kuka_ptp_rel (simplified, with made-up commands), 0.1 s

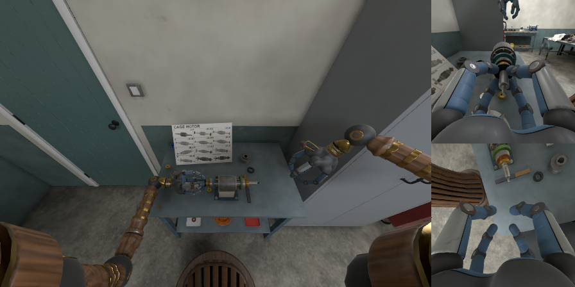R joints 91 84 -98 120 104 -74 89, 494 -398 286, 0 43 -90, 45 -81 -38, 48, tips 0 -33 179, 33 0 179, 0 34 179, -33 0 179. L joints 85 16 -89 83 106 -89 39, 539 77 112, -1 -100 0, -70 0 71, 26, tips 0 23 175, 27 0 177, 0 -22 176, -25 0 177. Torso joints 469. Base. Head 0 46. Camera 115 -1 895, 69 0 -72, 0 -100 0

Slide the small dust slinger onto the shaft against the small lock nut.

R: PTP_REL {A1 -1.44, A2 -0.18, A3 -0.55, A4 -0.24, A5 -1.71, A6 0.77, A7 1.20}
R: GRIP(47.8)
L: PTP_REL {A1 -0.19, A2 0.05, A3 0.12, A4 -0.08, A5 0.05, A6 0.04, A7 -0.02}
L: GRIP(23.7)
L: SET_thumb({thumb_x 0.0, thumb_y 1.5, thumb_z -0.1})
L: SET_index({index_x 1.1, index_y 0.1, index_z 0.3})
L: SET_ring({ring_x -1.7, ring_y 0.1, ring_z 0.1})
